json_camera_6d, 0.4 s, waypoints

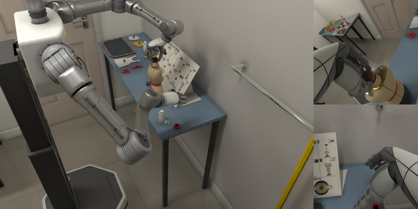R 85 -26 1476, 9 17 98, 98 -17 -6, 100, tips 9 -7 134, 24 109 135, 7 109 135, -11 110 131. L -8 -262 1560, 1 76 64, 98 11 -14, 23, tips 15 -30 134, 26 -71 135, 6 -68 135, -11 -46 60. Base. Camera 1916, -1 -77 -64
{"right": {"position": [0.085, -0.026, 1.476], "rotation": [-0.155, -0.972, 0.178, 0.984, -0.167, -0.058], "gripper": 0.100, "thumb": [0.009, -0.007, 0.134], "index": [0.024, 0.109, 0.135], "middle": [0.007, 0.109, 0.135], "ring": [-0.011, 0.110, 0.131]}, "left": {"position": [-0.008, -0.262, 1.560], "rotation": [0.177, -0.635, 0.752, 0.984, 0.107, -0.141], "gripper": 0.023, "thumb": [0.015, -0.030, 0.134], "index": [0.026, -0.071, 0.135], "middle": [0.006, -0.068, 0.135], "ring": [-0.011, -0.046, 0.060]}, "base": [0.000, 0.000, 0.000]}

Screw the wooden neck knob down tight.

{"right": {"position": [0.086, -0.027, 1.477], "rotation": [-0.154, -0.971, 0.183, 0.984, -0.167, -0.058], "gripper": 0.100, "thumb": [0.009, -0.007, 0.134], "index": [0.024, 0.109, 0.135], "middle": [0.007, 0.109, 0.135], "ring": [-0.011, 0.110, 0.131]}, "left": {"position": [-0.008, -0.263, 1.562], "rotation": [-0.439, -0.575, 0.691, 0.899, -0.290, 0.330], "gripper": 0.028, "thumb": [0.015, -0.027, 0.134], "index": [0.026, -0.073, 0.135], "middle": [0.006, -0.071, 0.135], "ring": [-0.011, -0.045, 0.062]}, "base": [0.000, 0.001, 0.001]}
